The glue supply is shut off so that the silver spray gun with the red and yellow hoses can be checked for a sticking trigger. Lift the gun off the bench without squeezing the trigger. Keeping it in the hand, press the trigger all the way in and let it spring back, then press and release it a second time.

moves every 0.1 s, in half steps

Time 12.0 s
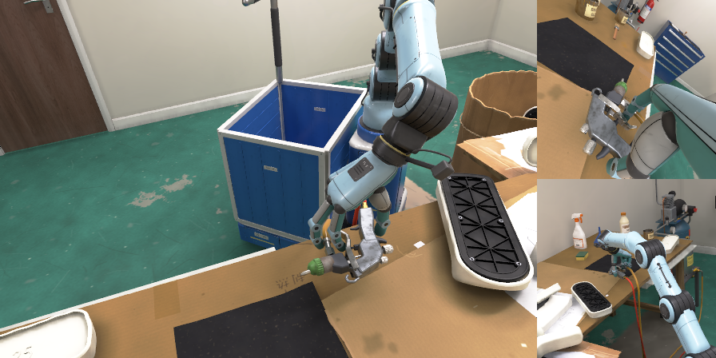C537 R527631374504600501403504478078t519509648i528587649m508623649r488551567l474550561e577560490

hold
hold
hold
Rt500521499i499490498m499488501
Rt501534496i499484497m499481501l501499501
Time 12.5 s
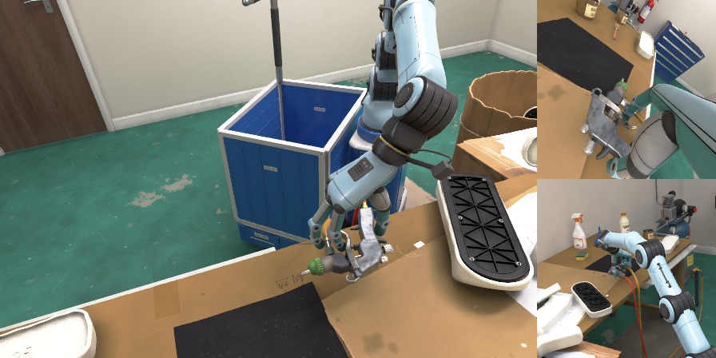C537 R527631374504600501403504478078t518509648i528586649m508623649r488551567l474550561e577560490

Rt502542493i498480495m499477500l501500500
Rt502542492i498481495
Rt502542492m499476500r500501499
Ri499486496m499475500
Rt502542491i499485496m499473500
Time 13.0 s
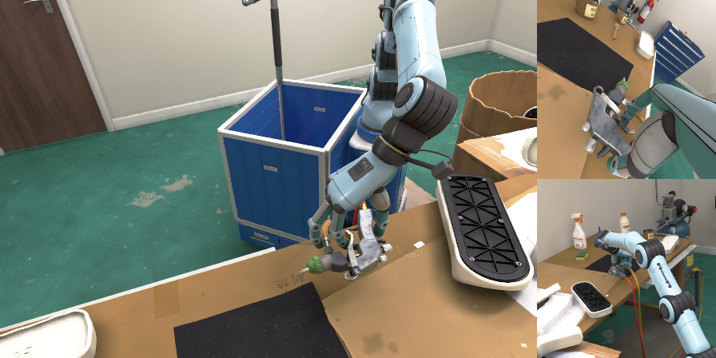C537 R527631374504600501403505478072t519511648i527578648m507623649r488551567l474550561e577560490

hold
Rt502543491i499486496
hold
Rt502544490i499486495m500472499
Ri499486496m496492501
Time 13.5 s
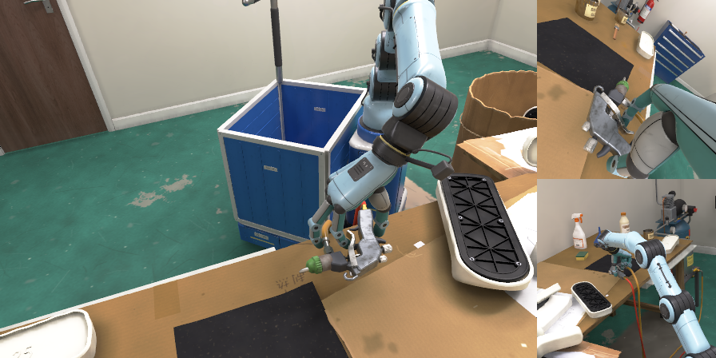C537 R527631374504600501403505478070t519512648i527576648m507624648r488551567l474550561e577560490

Ri499487496m494488501
Ri499487496m493483501
Rt500538491i499485495m495483502
hold
Rt499537491m498486501
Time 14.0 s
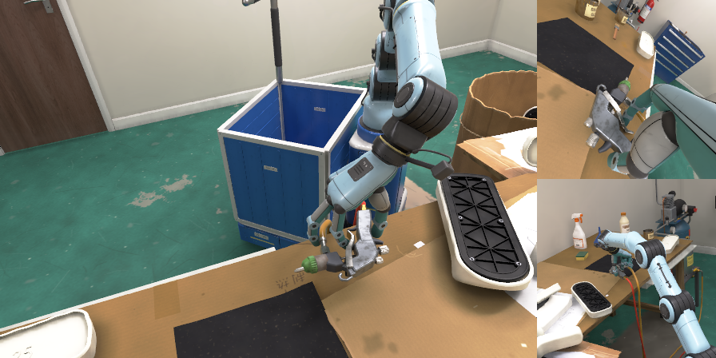C537 R527631374505600501403505478068t520516648i527577648m501627648r488551567l474550561e577560490

hold
hold
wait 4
Rt498512499i501500500m507494501r500497511l501497510
Rt499527496i500493499m507486503r500497509l501497508
Rt501541490i499486496m505478502r500499503l500499503
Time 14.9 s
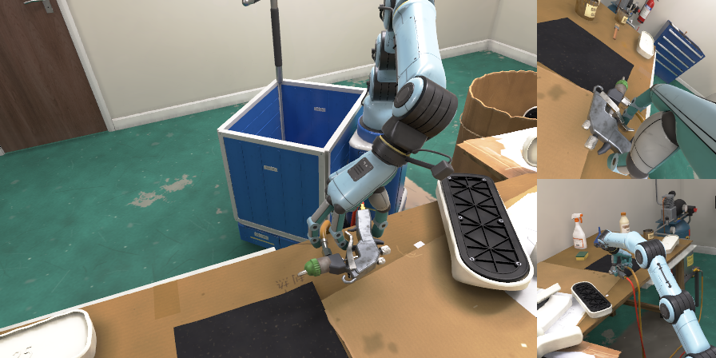C537 R527631374505600501403505478072t520514648i527581649m507627648r488548575l475547568e577560490

Rt502547487i498480494m500476501r500500497l500500497
Rl501501497
Rt503545488r500501497l501501497
Ri499485495r500501497l501501497
Rm500474502r500501497l500501497
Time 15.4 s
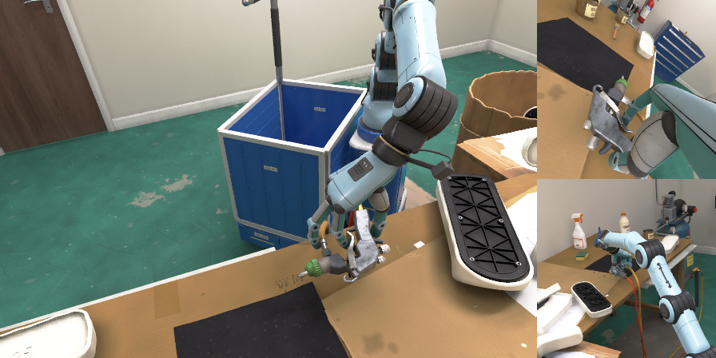C537 R527631374505600501403505478067t519517648i527576648m507628648r488549570l475548564e577560490

Rt503545487i499485495m500474501r500501497
hold
Rr499501498l500501499
Ri496497501
Ri496493500
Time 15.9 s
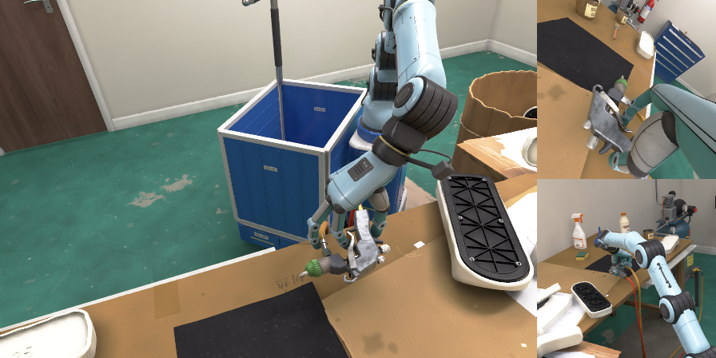C537 R527631374505600501403505478067t519518648i527578649m508628648r488550567l474550561e577560490

Ri496493500r500501499
Ri498490499m500473502
Ri499489498
Rt502544488i500488498
hold
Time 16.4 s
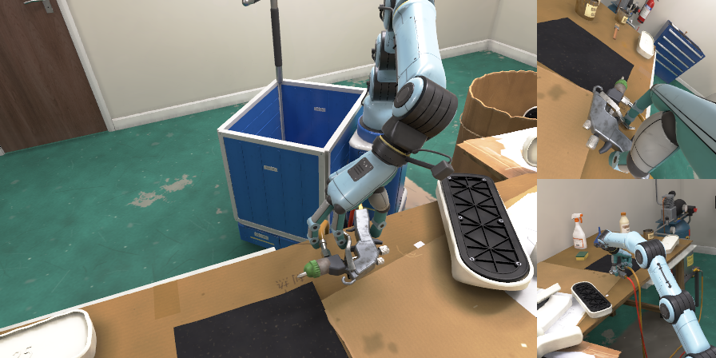C537 R527631374505600501403505478069t519518648i522582651m506629648r488551567l474550561e577560490

hold
hold
hold
hold
Ri503503499
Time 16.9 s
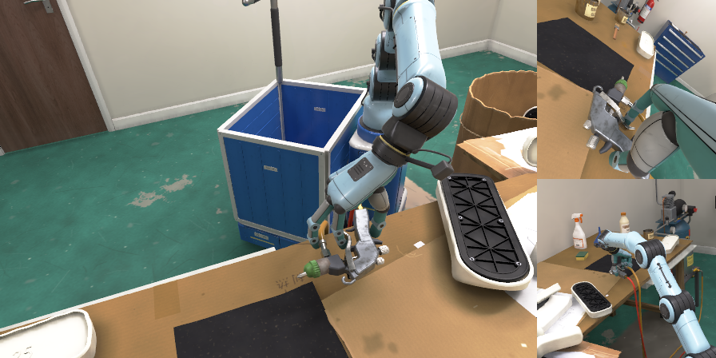C537 R527631374505600501403505478069t519518648i522582651m506629648r488551567l474550561e577560490

Ri505507500
Ri506507499
Ri506506499m500470502
hold
Ri502498499
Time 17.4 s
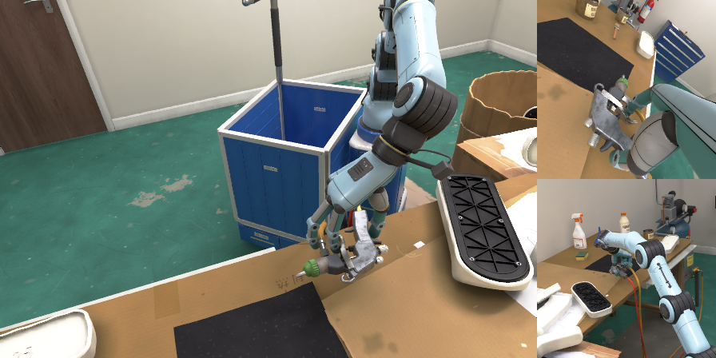C537 R527631374505600501403505478076t519521648i530599651m507632647r488551567l474550561e577560490

hold
hold
hold
hold
hold
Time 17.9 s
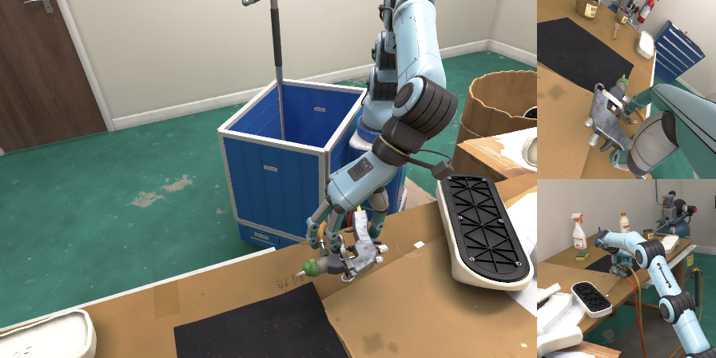C537 R527631374505600501403505478076t519521648i530599650m507632647r488551567l474550561e577560490

hold
Ri498498500m499481503
Ri495487500m497486502
Rm497484502
Rt502537488i498483499m499479503
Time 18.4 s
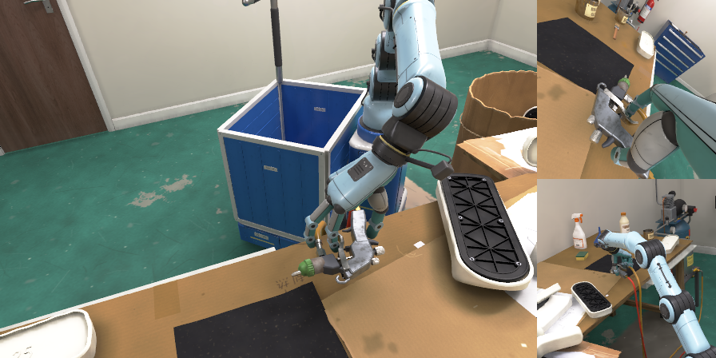C537 R527631374505600501403505478074t519526648i525598651m503637646r488551567l474550561e577560490

Rt501535489i501488499
hold
Rt500534489i501491499m500478504
hold
hold
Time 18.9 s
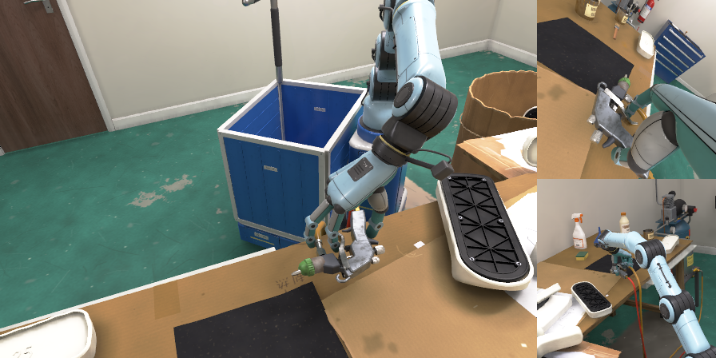C537 R527631374505600501403505478073t518526648i526597650m503637646r488551567l474550561e577560490

hold
Rt500509499i502499499m504484504r500497512l501497510
Rt501523494i501492498m504476504r500497509l501497507
Rt503538488i501483497m503469504r500499503l501499503
Rt504545485i500480497m500468502r500500497l501501497
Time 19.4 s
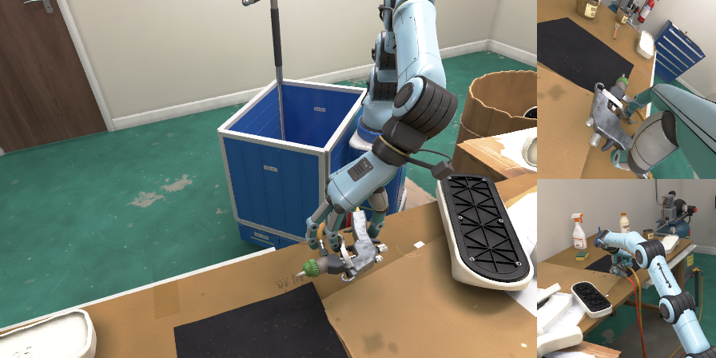C537 R527631374505600501403505478074t518523648i527594649m508634647r488548574l475547567e577560490

Rm500469503r500500497
Ri499486498r500501497l500501497
Rt504545485m500468503r500501497
Ri499487498r500501497l500501497
Rr500501497
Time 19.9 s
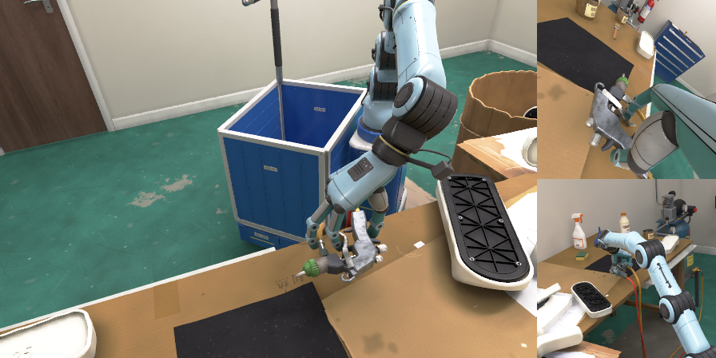C537 R527631374505600501403505478071t518523649i527590648m508634647r488549569l474549563e577560490

Rr500501497l500501498
Rt504546485
Rm495492503
Rm493488504
Rt503543485i500487498m492486504
